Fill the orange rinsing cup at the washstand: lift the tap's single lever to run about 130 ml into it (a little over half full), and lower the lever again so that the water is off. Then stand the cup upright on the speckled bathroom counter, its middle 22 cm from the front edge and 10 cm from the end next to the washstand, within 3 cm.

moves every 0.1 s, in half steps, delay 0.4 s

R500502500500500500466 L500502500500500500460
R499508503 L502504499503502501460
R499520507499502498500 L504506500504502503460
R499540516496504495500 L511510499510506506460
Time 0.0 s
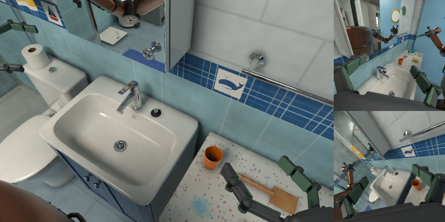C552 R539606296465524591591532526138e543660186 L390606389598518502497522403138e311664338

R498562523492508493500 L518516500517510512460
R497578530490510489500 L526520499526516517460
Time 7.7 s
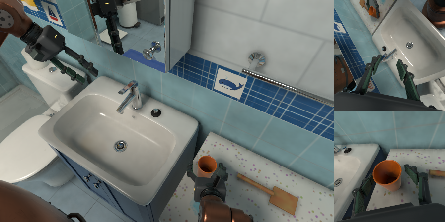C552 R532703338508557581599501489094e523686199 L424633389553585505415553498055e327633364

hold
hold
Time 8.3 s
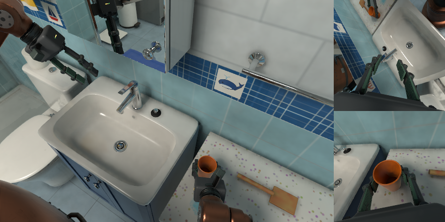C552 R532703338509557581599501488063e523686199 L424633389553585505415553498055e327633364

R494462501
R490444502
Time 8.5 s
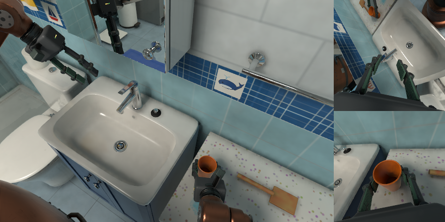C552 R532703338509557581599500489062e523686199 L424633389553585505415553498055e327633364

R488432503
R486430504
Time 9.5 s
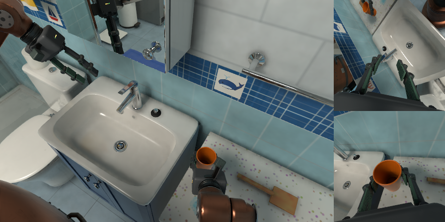C552 R529687338508557581599501489062e528683204 L424633389553585505415553498055e327633364

R456502523500492500500 L514518502513508509500
R435502535499488498500 L524526504519512513500
R410502549500484500500 L532534507526518519500
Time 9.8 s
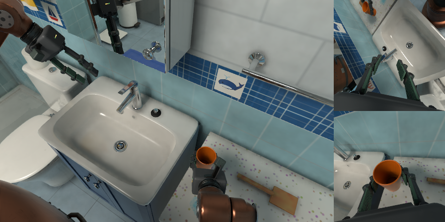C552 R529687338508557581599501489062e528683204 L424633389553585505415553498055e327633364

R394502556500482500500 L537540507532520520500
R384502563500478500500 L539544508534522521500
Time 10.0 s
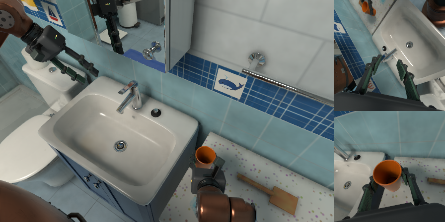C552 R527687339508557582600501490062e527684206 L425634389552585506415552500055e327633364

R379504563500478500500 L541546507534522521500
R379510563500476500500 L542544509535524523500
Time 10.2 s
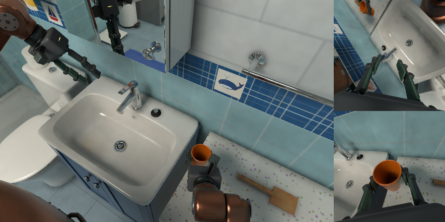C552 R521687343505557582600500494062e526685210 L427636390549587509413548506055e330632365

R379518563500476500500 L542544509535524523500e542498514
R382526564500476500500 L542544509537524522500
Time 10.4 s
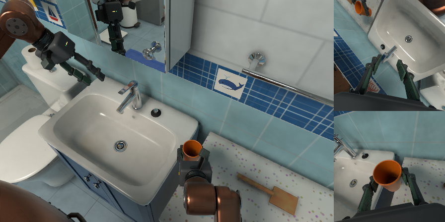C552 R512687348501557582600500499062e525686217 L430639390544589514410542516055e332631367

R386536563500476500500 L541544507535522523500
R388546562501476502500 L538544511534522521500
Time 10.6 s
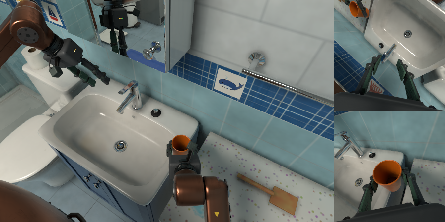C552 R502687353495557582600500506062e523687224 L434643391539590520409534526055e336630368

R394556561501476502500 L536544512532520520487
R395560563501478502500e455508559 L534552520525516515500
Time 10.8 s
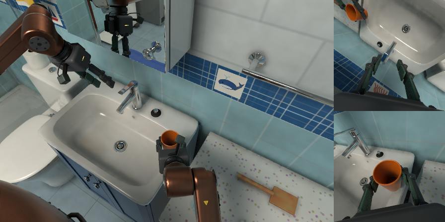C552 R492689359490558581599500513062e520687230 L437647392535590527410524535055e339630369

R396560565500478500500e453504564 L533560522515510508500
R398552570500478500500e454498572 L526562527
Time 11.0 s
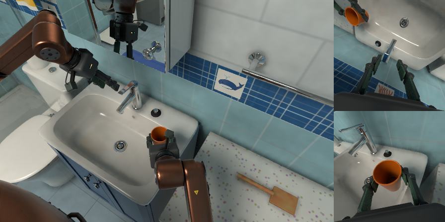C552 R483691364484558580598500519062e517688236 L441650393531589534411514543055e343629370

R404540574502478499500e459488577 L519556526
R413526574500480500500e463480581 L513544518
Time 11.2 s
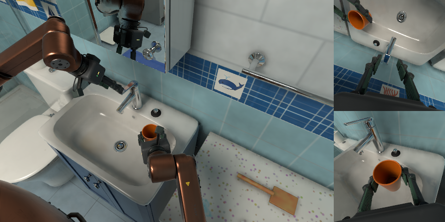C552 R474696370479558579597500526062e514688241 L444654394527587541413504549052e346630370

R422514570500482500500e464474579 L508528512502500499471
R436506561500484500500 L504516505
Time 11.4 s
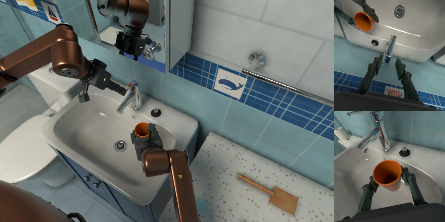C552 R465701375474558577595500532062e510689247 L447659396526586544414500551042e347632370

R450502552501488502500
R465502539503492501500
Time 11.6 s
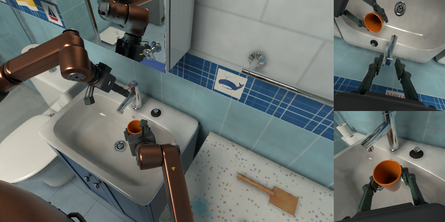C552 R459704380470558576593500537062e508688251 L448663398526586544414500552042e348633370

R477502526
R488500512502498499500
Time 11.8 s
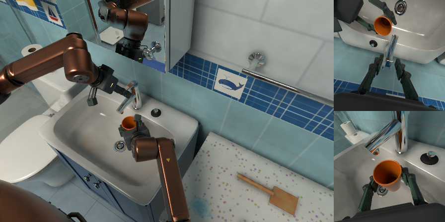C552 R450705388465558574590500543062e504685261 L449666399526586544414500552039e348634370

R495500504500498500500
hold
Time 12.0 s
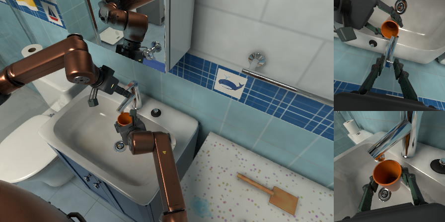C552 R446705392462558572589500547062e502683265 L449666400527586544414500552023e348635370

hold
hold
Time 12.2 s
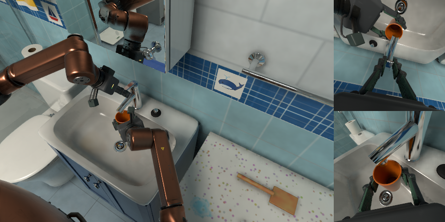C552 R444706394461557572588500547062e501682266 L449666399527586544414500552021e348635370

hold
L499496503496500502500
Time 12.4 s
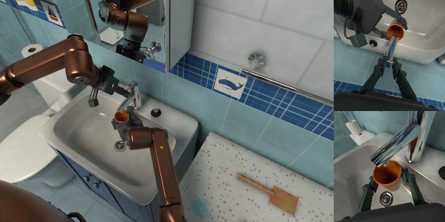C552 R444705395461557572588500548062e501682267 L449666399527586544414500552021e348635370

L502490504493500503500
L503486505490500507500
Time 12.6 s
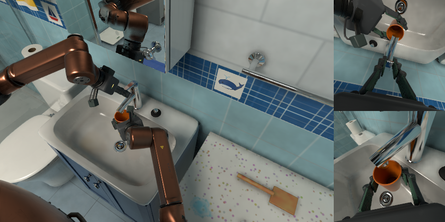C552 R444705395460557572588500548062e501682267 L449666399527586544414500552021e348635370

L503482507488500508500
L504482509490500507500
L504482509493500503500
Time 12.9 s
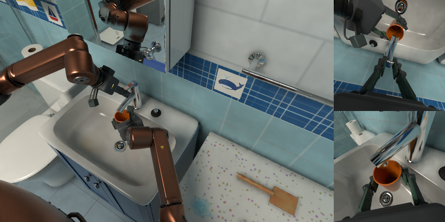C552 R444705395460557572588500548062e501682267 L449666399526586544414500552021e349634370

hold
hold
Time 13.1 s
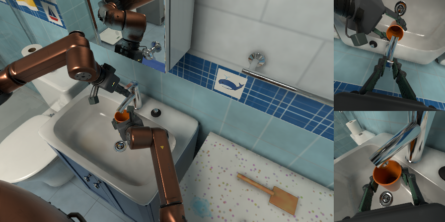C552 R444705395461557572588500548062e501682267 L449665400524589540414500552021e351633371

L501496502502500499500
hold
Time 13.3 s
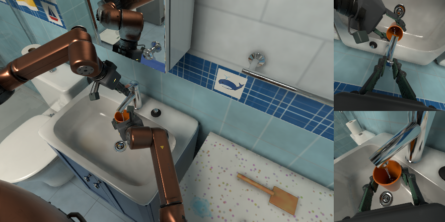C552 R444705395461557572588500548062e501682267 L450664400522591536415500552021e353631371

hold
hold
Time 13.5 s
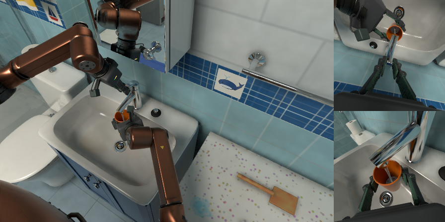C552 R444705394460557572588500548062e501682267 L450663401521591535415500552021e354631371

hold
hold
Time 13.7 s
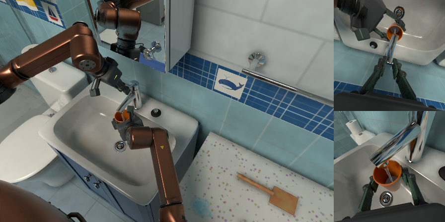C552 R444705395460557572588500548062e501682267 L450663401521591535415500552021e354631371

hold
hold
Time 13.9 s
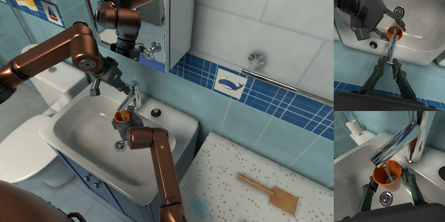C552 R444705395460557572588500548062e501682267 L450663401521591535415500552021e354631371

hold
hold
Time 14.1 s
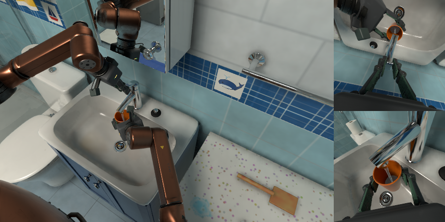C552 R444705395460557572588500548062e501682267 L450663401521591535415500552021e354631371

hold
hold
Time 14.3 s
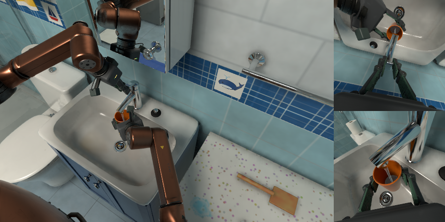C552 R444705395460557572588500548062e501682267 L450663401521591535415500552021e354631371

hold
hold
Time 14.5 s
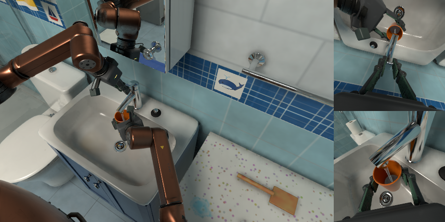C552 R444705395461557572588500548062e501682267 L450663401521591535415500552021e354631371

hold
hold
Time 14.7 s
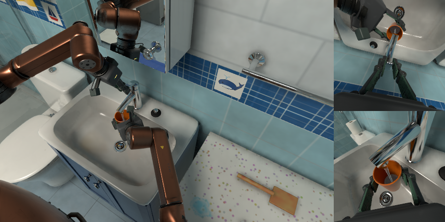C552 R444705395461557572588500548062e501682267 L450663401521591535415500552021e354631371

hold
hold
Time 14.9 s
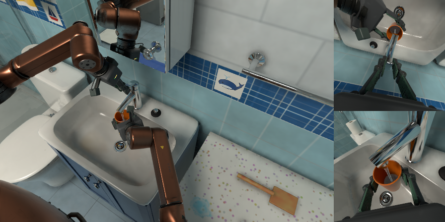C552 R444705395461557572588500548062e501682267 L450663401521591535415500552021e354631371

hold
hold
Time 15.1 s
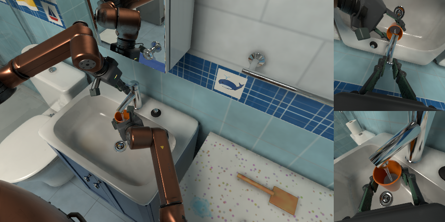C552 R444705395461557572588500548062e501682267 L450663401521591535415500552021e354631371

hold
hold
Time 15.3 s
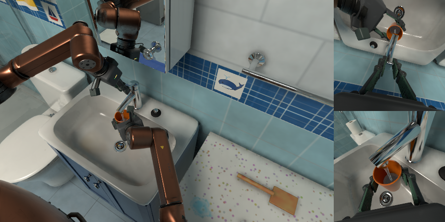C552 R444705395461557572588500548062e501682267 L450663401521591535415500552021e354631371

hold
hold
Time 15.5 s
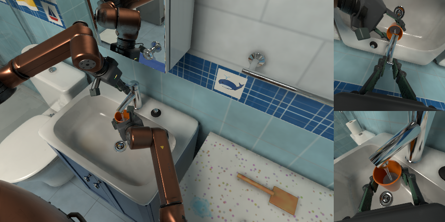C552 R444705395461557572588500548062e501682267 L450663401521591535415500552021e354631371

hold
hold
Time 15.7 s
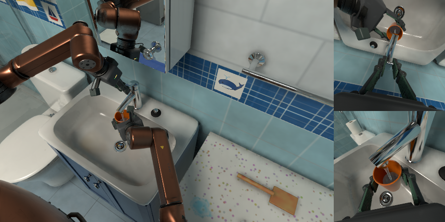C552 R444705395461557572588500548062e501682267 L450663401521591535415500552021e354631371

hold
hold
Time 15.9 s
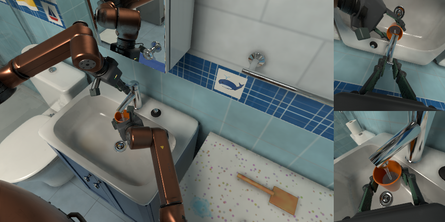C552 R444705395460557572588500548062e501682267 L450663401521591535415500552021e354631371

hold
hold
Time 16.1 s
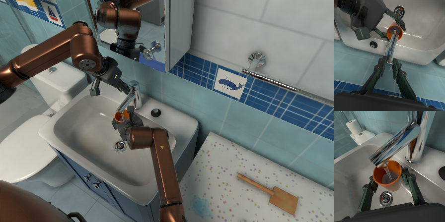C552 R444705395460557572588500548062e501682267 L450663401521591535415500552021e354631371

hold
hold
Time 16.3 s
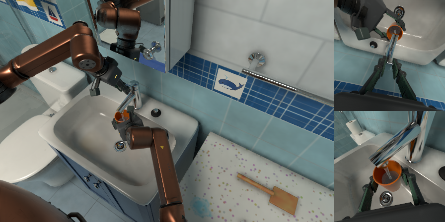C552 R444705395460557572588500548062e501682267 L450663401521591535415500552021e354631371

hold
hold
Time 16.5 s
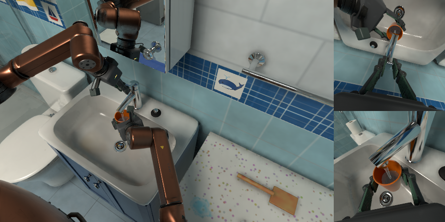C552 R444705395460557572588500548062e501682267 L450663401521591535415500552021e354631371

hold
hold
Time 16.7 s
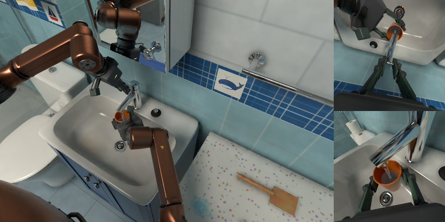C552 R444705395460557572588500548062e501682267 L450663401521591535415500552021e354631371

hold
L497506499505500497500
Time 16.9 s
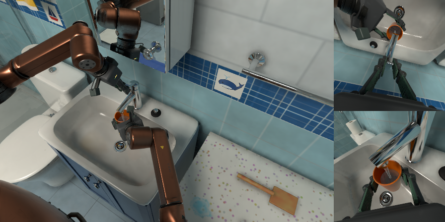C552 R444705395460557572588500548062e501682267 L450663401521591535415500552021e354631371

L496512495511500495500
L494522492515500491500
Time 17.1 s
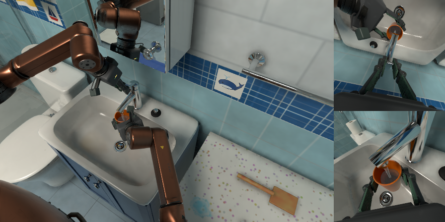C552 R444705395460557572588500548062e501682267 L450663401521591535415500552021e354631371

L492530488519500489500
L492534488517500490500e465530486
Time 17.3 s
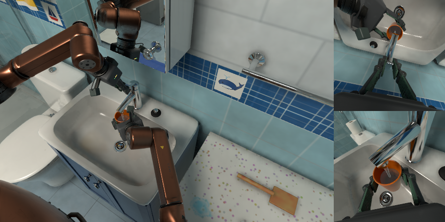C552 R444705395460557572588500548062e501682267 L450663401521591535415500552021e354631371

L493534490512500492500e472528487
L495526494507500497500
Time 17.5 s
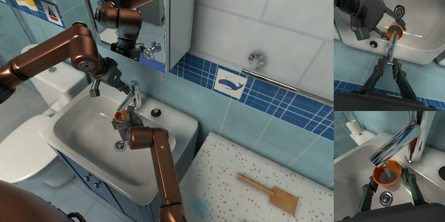C552 R444705394460557572588500548062e501682267 L450663401524589539415500552021e351632371

hold
hold
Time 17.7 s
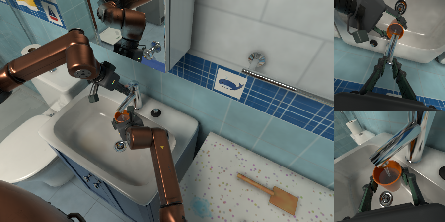C552 R444705394460557572588500548062e501682267 L450665400527585545415500552021e347634370

hold
L500502500500500500500
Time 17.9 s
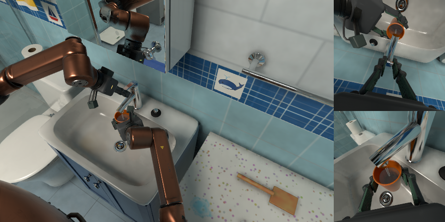C552 R444705394460557572588500548062e501682267 L449667399529583548415500552021e346636369

hold
hold
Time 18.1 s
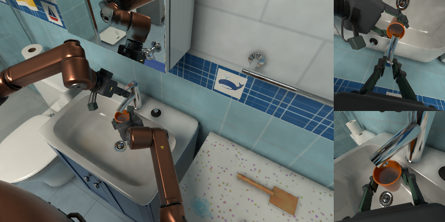C552 R444705394460557572588500548062e501682267 L449667399530582549415500552021e345636369

hold
hold
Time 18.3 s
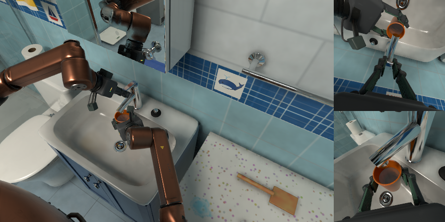C552 R444705394460557572588500548062e501682267 L449667399530581550415500552021e345636369

hold
hold
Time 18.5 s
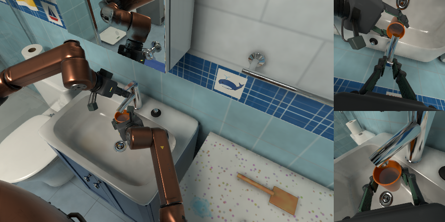C552 R444706395460557572588500548062e501682267 L449667399530581550415500552021e345636369

hold
L500502500500500500527
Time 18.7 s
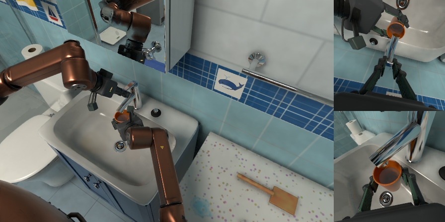C552 R444705394460557572588500548062e501682267 L449667399530581550415500552021e345636369

R506502495500502500500
R514502487
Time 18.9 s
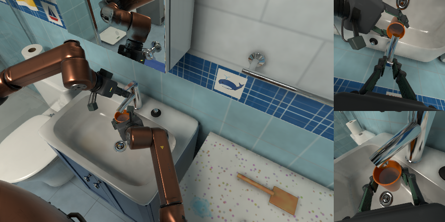C552 R444705394460557572588500548062e501682267 L449667399530581550415500552021e345636369

R527500472500506500500
R540500459500508500500
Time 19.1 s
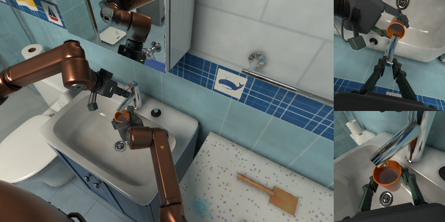C552 R444705394460557572588500548062e501682267 L449667399530581550415500552021e345636369

R557498442500512500500
R573492430500514500500 L498500496
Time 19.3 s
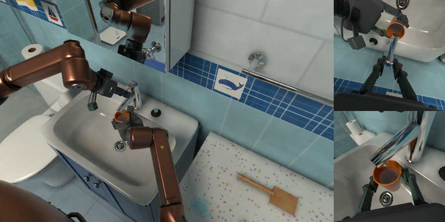C552 R444705394461557572588500548062e501683266 L449667400530581550415500552033e345636369

R589480421500516500500 L496502491498500501500
R599464418500518500500 L491500485497500504500
